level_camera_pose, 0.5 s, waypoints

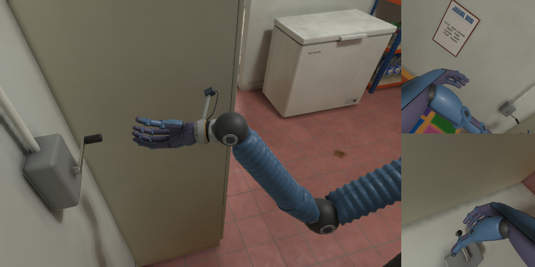R -164 423 493, -93 -34 -14, -37 84 40, 58, tips 15 5 143, 23 78 142, 6 78 142, -10 79 138. L 328 225 -65, -74 19 65, 66 -3 75, 116, tips 15 27 139, 23 -111 142, 6 -111 142, -11 -111 137. Camera 1662, -1 68 74, 100 2 0
R459606373407466486463584540058t500500500i500500500m500500500r500500500 L582556234426519565566497575116t500500500i500500500m500500500r500500500

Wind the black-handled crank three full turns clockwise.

R459605374407466486463584540058t500499500i501499500
